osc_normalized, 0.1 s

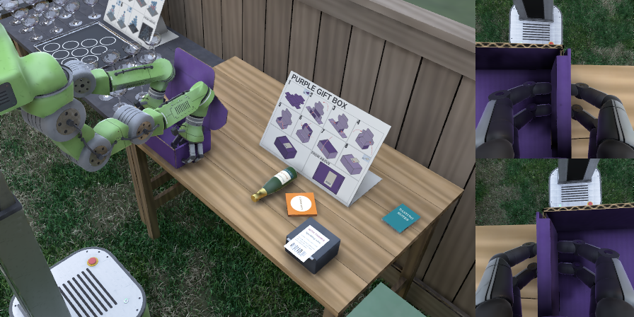R 493 -129 799, -43 -8 -90, -2 100 -7, 5, tips 18 -11 129, 18 10 128, -18 11 128, -18 -11 128. L 494 113 797, -40 7 -92, 2 100 7, 8, tips 18 12 128, 18 -11 128, -18 -11 128, -18 11 129. Base. Camera -237 -1200 2033, 49 53 -69, 73 -68 0

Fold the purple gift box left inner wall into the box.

[0.000, 0.000, 0.000, 0.000, 0.000, 0.000, 1.00, 0.000, 0.000, 0.000, 0.000, 0.000, 0.000, 0.000, 0.000, 0.000, 0.000, 0.000, 0.000, 0.000, 0.000, 0.000, 0.000, 0.000, 0.000, 0.93, 0.000, 0.000, 0.000, 0.000, 0.000, 0.000, 0.000, 0.000, 0.000, 0.000, 0.000, 0.000, 0.000, 0.000, 0.000]
